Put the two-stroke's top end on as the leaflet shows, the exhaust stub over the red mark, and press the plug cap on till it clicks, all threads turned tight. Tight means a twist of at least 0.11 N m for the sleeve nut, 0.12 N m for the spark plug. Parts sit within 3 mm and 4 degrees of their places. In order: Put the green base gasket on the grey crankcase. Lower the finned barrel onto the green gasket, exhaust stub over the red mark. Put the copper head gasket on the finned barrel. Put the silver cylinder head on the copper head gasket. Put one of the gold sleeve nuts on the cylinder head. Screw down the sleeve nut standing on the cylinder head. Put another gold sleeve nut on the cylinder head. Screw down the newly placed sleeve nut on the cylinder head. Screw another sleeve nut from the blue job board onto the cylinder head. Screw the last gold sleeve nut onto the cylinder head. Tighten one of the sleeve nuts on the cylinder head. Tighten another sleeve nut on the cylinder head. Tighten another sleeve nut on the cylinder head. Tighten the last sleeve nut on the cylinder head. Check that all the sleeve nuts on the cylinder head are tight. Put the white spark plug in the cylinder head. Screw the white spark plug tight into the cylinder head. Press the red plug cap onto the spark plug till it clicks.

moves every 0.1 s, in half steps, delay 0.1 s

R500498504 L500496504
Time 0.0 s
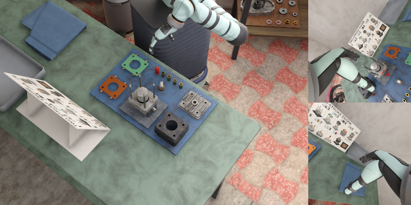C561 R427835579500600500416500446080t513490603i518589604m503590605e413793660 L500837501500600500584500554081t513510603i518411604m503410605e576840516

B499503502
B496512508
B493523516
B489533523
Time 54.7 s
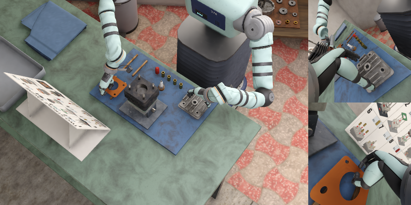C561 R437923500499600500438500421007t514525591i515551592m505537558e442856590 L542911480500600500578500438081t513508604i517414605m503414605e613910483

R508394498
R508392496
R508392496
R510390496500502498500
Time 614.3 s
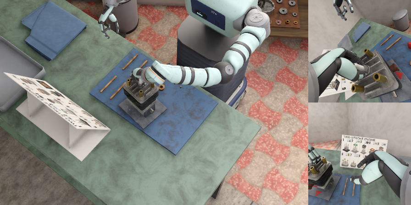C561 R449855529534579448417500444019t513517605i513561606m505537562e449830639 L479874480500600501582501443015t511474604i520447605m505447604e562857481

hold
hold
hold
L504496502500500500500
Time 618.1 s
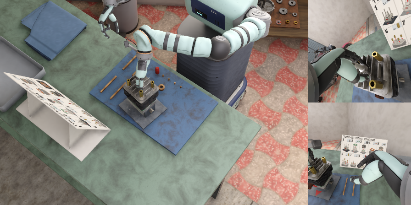C561 R449855529534579448417500444019t513517605i513561606m505537562e448830639 L479873481500600500508500600032t512483604i520438605m506438605e556832493

L504498502
hold
hold
hold
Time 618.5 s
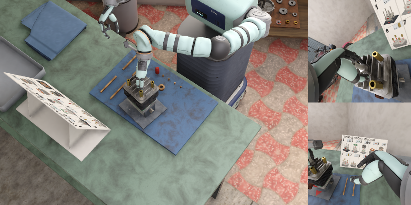C561 R449855529534579448417500444019t513517605i513561606m505537562e448830639 L479874481500600500507500600032t512483604i520438605m506438605e556832494

Lt500499500i500501500
L504496500t500494500i500507500m500506500
Lt500488500i500512500m500511500
Li500509500m500511500
Lt501497499i500502499m500500499
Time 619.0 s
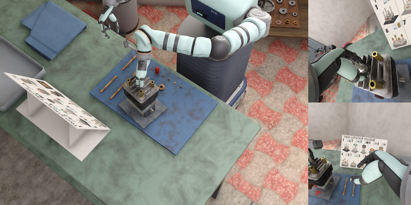C561 R449855529534579448417500444019t513517605i513561606m505537562e448830639 L479873481500600500507500600018t512476604i520445606m506445605e556832494

Lt501495498i499503498m500500498
Lt502490496i499505498m499502498
L504496502500518500500i499506498
L504496502500544500500t501490497i499508498m500505499
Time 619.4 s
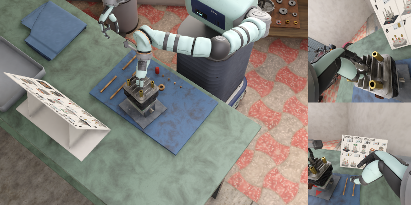C561 R449855529534579448417500444019t513517605i513561606m505537562e448830639 L479874481500600500510500600015t513473603i520445605m505445604e557833492

L504496500500570502500t501494498i499507498m500504499
L504496500500592502500
L502496502500604500500
L502496502500606500500t501493498
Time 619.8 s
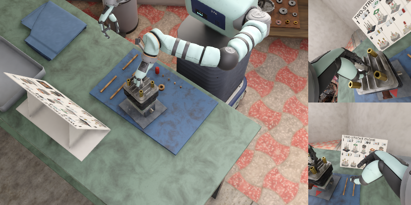C561 R449855529534579448417500444019t513517605i513561606m505537562e448830639 L479874481499600500555500583015t512473603i519445605m505446604e565839483

L504496502500606500500t501491498i500507498
L504496504500606500500t501489497i500508498m500504499
L502496504500606500500t502488496m500505498
L502496504500606500500i499508498
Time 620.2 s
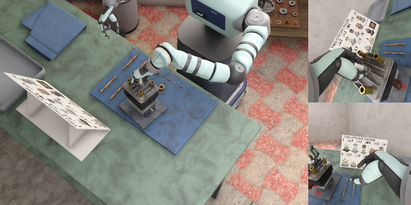C561 R449855529534579448417500444019t513517605i513561606m505537562e448830639 L479874480500600501599500517015t511473603i520445605m505446604e572852476

L502496504500594500500t503487496i498509498m500506498
L502496506500574500500
L504496506498544500500
L504496506498518500500
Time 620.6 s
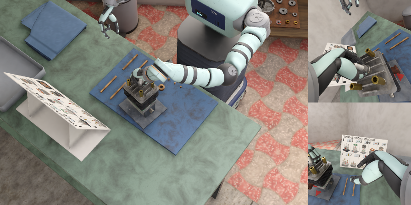C561 R449855529534579448417500444019t513517605i513561606m505537562e448830639 L479874480500600501585501447014t511474604i519447605m505447604e563857481

hold
hold
L504496502500500500500
hold
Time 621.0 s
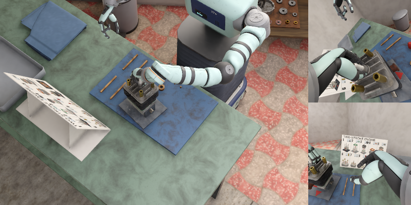C561 R449855529534579448417500444019t513517605i513561606m505537562e449830639 L479874480499600501582501443014t511474604i519447605m505447604e562856481

hold
hold
hold
L504496502500500500500
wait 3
Lt502491497i500505498m500503499
Lt500498500i500501500m500501500
Lt500501500i500499500m500499500
Lt500501500i499498500m500498500
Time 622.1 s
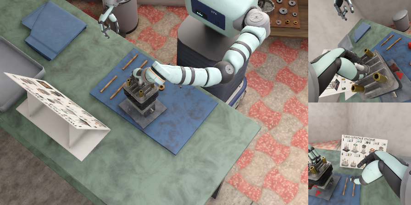C561 R449855529534579448417500444019t513517605i513561606m505537562e448830639 L479874480499600502582502443018t511476604i520445606m505446605e562856481

Lt500502500i499498500m500498500
Lt500502500i500497500m500497500
Lt501507500i500493500m500493500
L504498500
hold
Lt501502500
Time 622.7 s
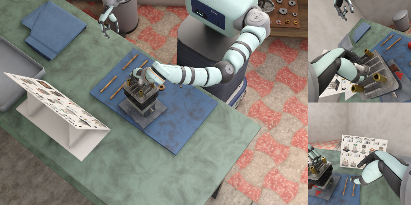C561 R449855529534579448417500444019t513517605i513561606m505537562e448830639 L479874480499600502582502443031t512482604i519438606m505439605e562857481

L504496502498490500500i501500500
L504496504498466498500
L506496504500440498500
L506496504500416500500
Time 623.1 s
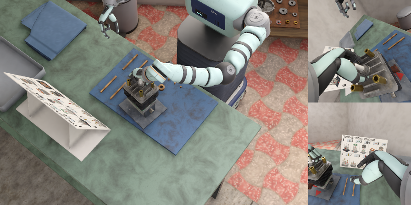C561 R449855529534579448417500444019t513517605i513561606m505537562e448830639 L478874480500600501589500453033t513483604i520438606m505438605e565857480

L504496502500400500500
L504496502500396500500
L502496504500394502500
L502498502502394502500
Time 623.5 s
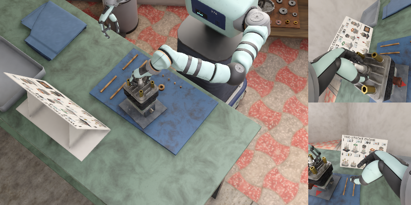C561 R449854529534579448417500444019t513517605i513561606m505537562e448830639 L479874481501600500597499523033t513483604i520438606m505438605e572850476

L502498502502394500500
L502496502500392500500
L502494502500400500500
L502494502500420500500
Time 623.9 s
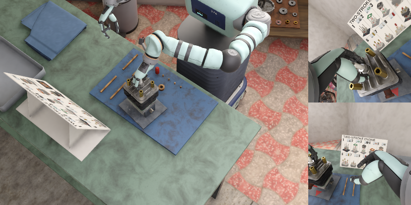C561 R449855529534579448417500444019t513517605i513561606m505537562e448830639 L479874481500600500541500591033t513483604i520438606m505438605e561834488

L502496502500444500500
L504498502500472500500
hold
hold
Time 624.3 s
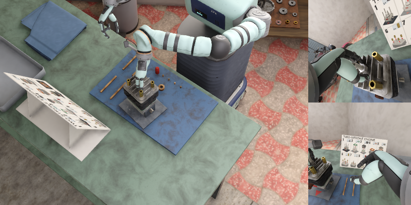C561 R449855529534579448417500444019t513517605i513561606m505537562e448830639 L479874481500600500507500600033t513483604i520438606m505438605e556831494

hold
hold
hold
hold
Lt500496501i500506500m501503501
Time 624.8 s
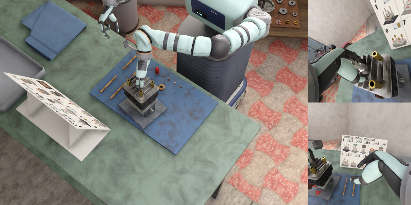C561 R449855529534579448417500444019t513517605i513561606m505537562e448830639 L479874481500600500507500600033t513483604i520438606m505438605e556831494

Lt500490501i500511500m501509501
Lt500488500i500511500m500512500
Lt500495499i499504499m500503499
Lt501494497i499504498m500502498
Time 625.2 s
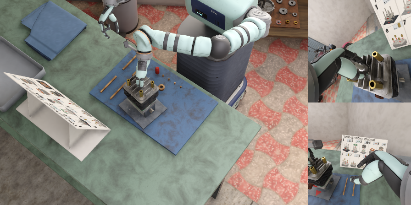C561 R449855529534579448417500444019t513517605i513561606m505537562e448830639 L479874481500600500507500600016t513475605i521445606m505446606e556831494

Lt501488495i498507497m500503497
L504496502500510500500t501487495m500505497
L504496502500532500500t502487496i499510497m499506498
L504494502500558500500
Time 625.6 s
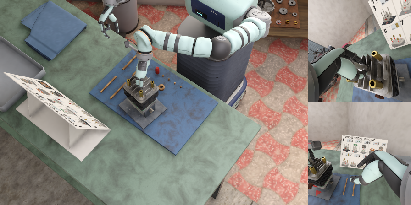C561 R449855529534579448417500444019t513517605i513561606m505537562e448830639 L479874481500600500514500599015t512473603i520445605m505445604e556832493

L504494500500584502500t502489497
L504496502500602502500m500506498
L502496502500606500500t502487496i498510497
L502494502500606500500
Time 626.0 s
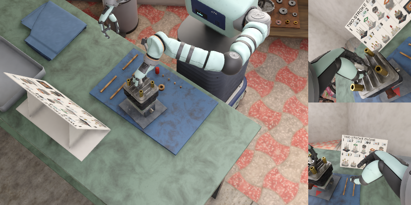C561 R449855529534579448417500444019t513517605i513561606m505537562e448830639 L479874481500600500572500569014t512473604i521446605m505446604e567840481

L502494504500608500500
L502496504500606500500
L502494504500606500500
L504494504500600500500
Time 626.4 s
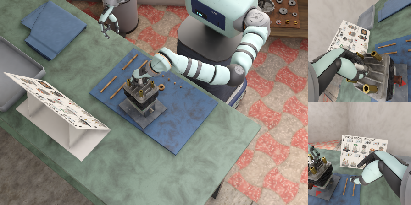C561 R449855529534579449417500444019t513517605i513561606m505537562e448830639 L479874480500600501600500495014t512473604i520446605m505447605e572853476

L504496506500582502500
L504496506498556502500
L504494506498528500500
hold
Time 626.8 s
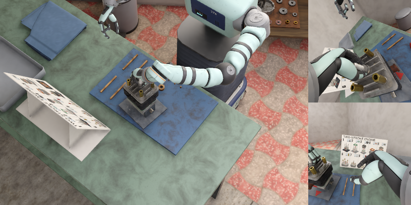C561 R449855529534579449417500444019t513517605i513561606m505537562e449830639 L479874480499600501583501445014t511474604i520447605m505447604e564856480

hold
L504496502500500500500
hold
hold
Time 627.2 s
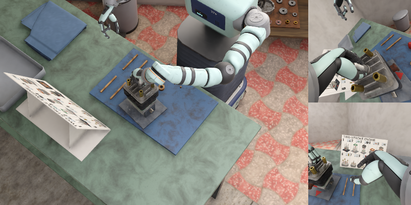C561 R449855529534579448417500444019t513517605i513561606m505537562e449830640 L479874480499600502582502443014t512474604i520447605m505447604e563856481

L504496504
L504496502500500500500
hold
hold
hold
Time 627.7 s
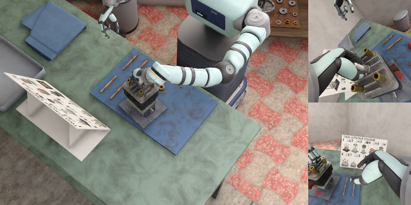C561 R449855529534579448417500444019t513517605i513561606m505537562e448830639 L479874480499600502582502443014t512474604i520447605m505447604e563856481

hold
Lt502492498i499505499m500502499
Lt500499500i500501500m500501500
Lt500501500i500499500m500499500
Lt500502500i500499500m500498500
Lt500502500i500498500m500498500
Lt500502500i500497500m500497500
L504498500t501507500i500493500m500493500
hold
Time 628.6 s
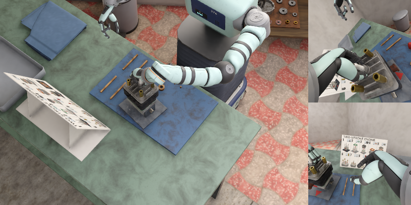C561 R449855529534579448417500444019t513517605i513561606m505537562e448830639 L479874480499600502582502443024t511478604i520442606m505443605e562856481

hold
Lm501498500
hold
hold
L504496502498488500500
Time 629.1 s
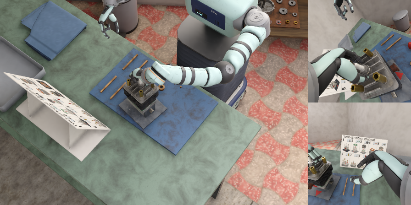C561 R449855529534579448417500444019t513517605i513561606m505537562e448830639 L479874480499600502582502443033t512483604i520438606m505438605e562856481

L504494506498464498500
L506494506498438498500
L506496502500414500500
L504496502500400500500
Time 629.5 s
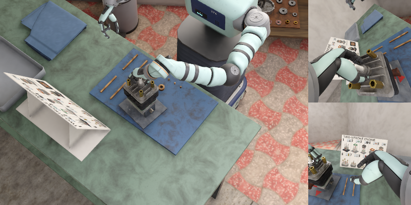C561 R449855529534579448417500444019t513517605i513561606m505537562e448830639 L479874481500600500599500485033t512483604i520438606m506438605e570855477

L502496502500396500500
L502498502502394502500
L502498504502394502500
L502496502500392500500
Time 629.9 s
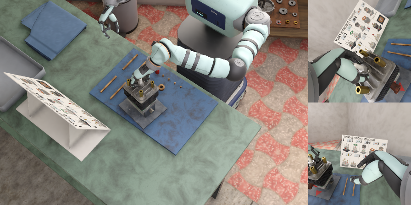C561 R449855529534579448417500444019t513517605i513561606m505537562e448830639 L479874481500600501579500562033t512483604i520438606m506438605e570843479

L502496502500392500500
L502496502500402500500
L502494502500422500500
L504494502500448500500
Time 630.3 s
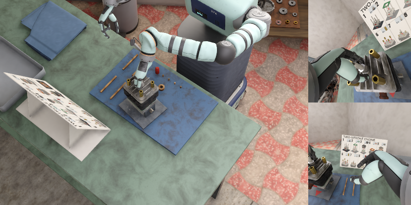C561 R449855529534579448417500444019t513517605i513561606m505537562e448830639 L479874481500600500518500598033t512483604i520438606m506438605e558832491

L504496502500476500500
hold
hold
L504498502500500500500
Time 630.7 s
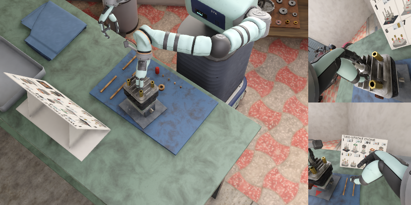C561 R449855529534579448417500444019t513517605i513561606m505537562e448830639 L479874481500600500508500600033t512483604i520438606m506438605e556831494

hold
hold
hold
Lt501498500i500503499m500501500
Lt501492500i500509499m500507500
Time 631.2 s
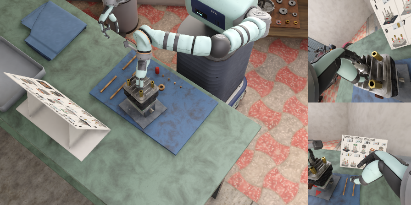C561 R449855529534579448417500444019t513517605i513561606m505537562e448830639 L479874481500600500508500600033t512483604i520438606m506438605e556831494

Lt500488500i500512500m500511500
Lt500492500i500507500m500508500
Lt500499499i499499499m500499499
Lt501496498i499501499m499499499
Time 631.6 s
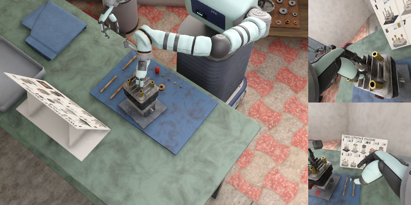C561 R449855529534579448417500444019t513517605i513561606m505537562e448830639 L479874481500600500508500600017t513475605i521445606m506446605e556831494

Lt501489496i499504498m499503498
hold
L504496500500502500500t501489497i499509498m500507498
L504496500500522500500
